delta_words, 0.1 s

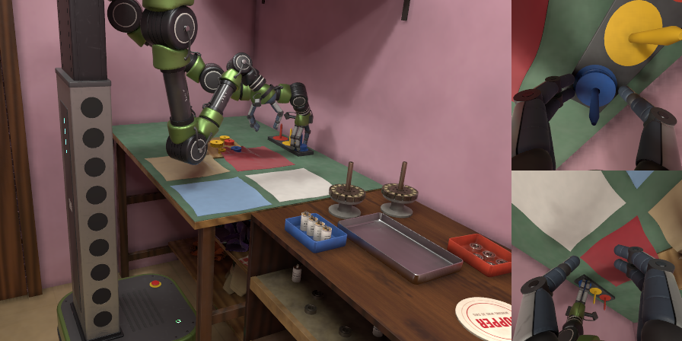R 66 462 1715, 17 98 12, -97 15 17, 49, tips 0 -34 145, 12 33 146, -12 33 146. L 227 612 1991, 0 100 0, 53 0 85, 64, tips 0 41 145, 12 -40 147, -12 -40 147. Base. Camera 1445, 2 35 94, 100 -6 0

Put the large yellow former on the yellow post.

R open 1t500500500i500501500m500501500 L right 0 open 4t500502500i500498500m500497500 B500500500
